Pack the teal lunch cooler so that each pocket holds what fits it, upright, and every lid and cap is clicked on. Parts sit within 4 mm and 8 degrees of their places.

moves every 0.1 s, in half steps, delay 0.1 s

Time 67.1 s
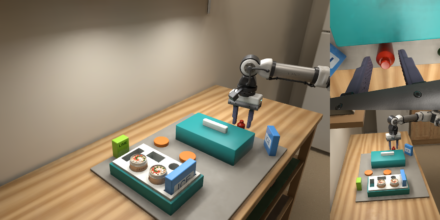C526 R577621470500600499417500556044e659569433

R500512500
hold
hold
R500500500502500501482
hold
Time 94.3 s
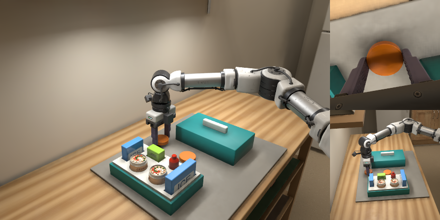C526 R500630460500600500566500575056e590569445

R483416453
R478424436
R475440422
R472452414
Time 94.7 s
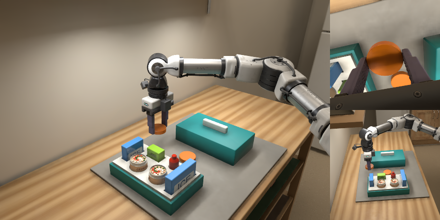C526 R497613450500600500566500575056e587560443

R470466409
R468478403
R468492401
R468504403
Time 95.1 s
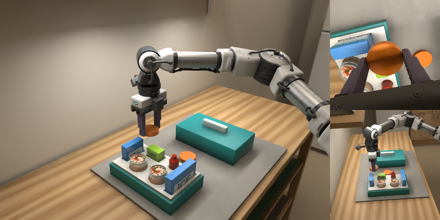C526 R490605430500600500566500575056e581554439

R471518416
R477528431
R488528458
R495522482
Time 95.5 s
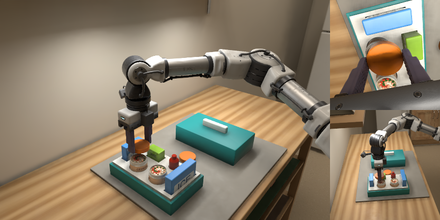C526 R485608411500600500566500575056e572554435

R498514495
hold
hold
hold
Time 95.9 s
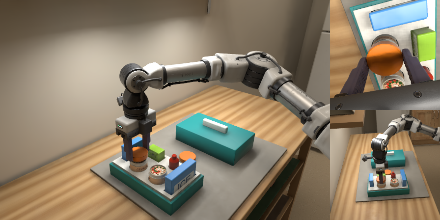C526 R484611408500600500566500575056e571555435

R500506500
R501512498
R501516498
R500516500
R500516500
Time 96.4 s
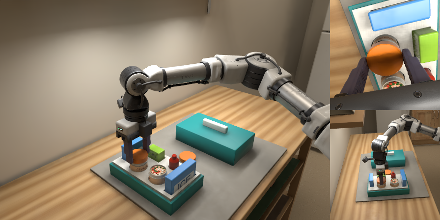C526 R484614408500600500566500575056e571556435

R500518500
R500518500
R500520500e498514504
R500524500e500516504
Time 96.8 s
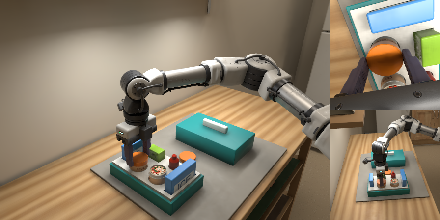C526 R484616408499600500566500575056e571557436

R501526498e498516504
hold
hold
R500514500
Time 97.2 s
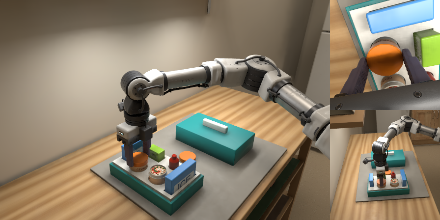C526 R484616408499600501566500575056e571559436

R500504500500500500510
R500502500
hold
hold
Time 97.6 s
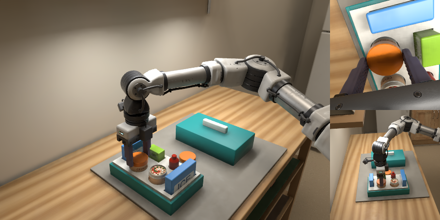C526 R484616408499600501566500575064e571558436

R500496500
R500482500
R503468503
R517462521
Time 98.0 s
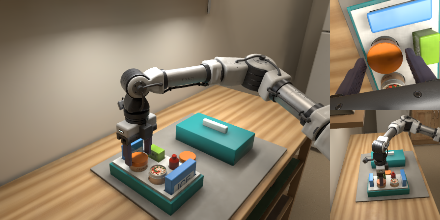C526 R484614408499600501566500575066e571558436

R536462542500500500495
R554470562
R563482575498500499489
R570492580
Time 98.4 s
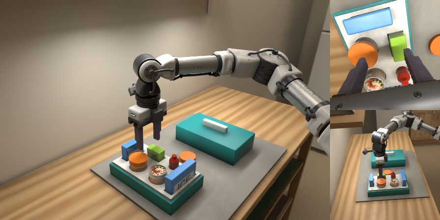C526 R493607419499600501566500575055e580554438

R570498580501500498495
R570500580
R570500580500500500493
R569500582
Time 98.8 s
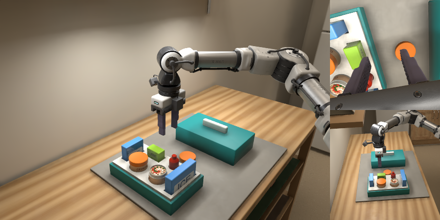C526 R508606437500600501566500575043e597554443

R569500582500500500495
R570500580
R570500580
R569500582
